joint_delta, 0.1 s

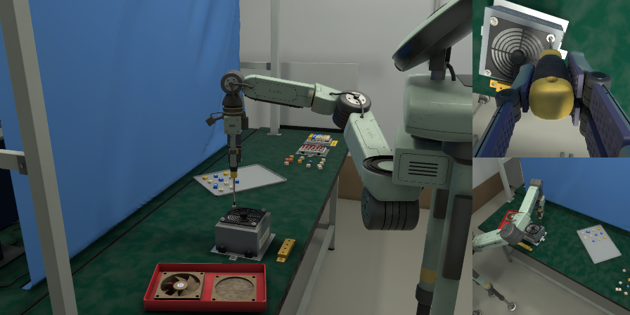R joints 73 116 -81 84 -65 100 -1, 701 -243 268, 1 0 -100, 27 -96 0, 30. Torso joints 605. Base. Camera 240 1002 712, 32 -89 -31, -94 -34 -2

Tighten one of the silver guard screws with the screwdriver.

R499504494499504499797491 T499 B500500500
